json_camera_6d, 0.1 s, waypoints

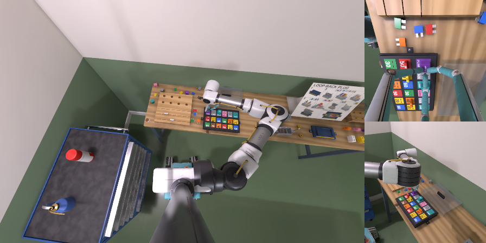R 226 -101 1108, 14 37 92, 60 -77 22, 11, tips 0 -13 197, 10 6 197, -9 5 197. Base. Camera 1079, 0 -36 -93
{"arm": {"position": [0.226, -0.101, 1.108], "rotation": [-0.790, -0.517, 0.331, 0.597, -0.772, 0.219], "gripper": 0.011, "thumb": [0.000, -0.013, 0.197], "index": [0.010, 0.006, 0.197], "middle": [-0.009, 0.005, 0.197]}, "base": [0.000, 0.000, 0.000]}

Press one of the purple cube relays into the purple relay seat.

{"arm": {"position": [0.225, -0.099, 1.112], "rotation": [-0.790, -0.514, 0.335, 0.596, -0.773, 0.218], "gripper": 0.005, "thumb": [0.000, 0.009, 0.189], "index": [-0.016, -0.010, 0.185], "middle": [0.018, -0.010, 0.185]}, "base": [0.000, 0.000, 0.000]}
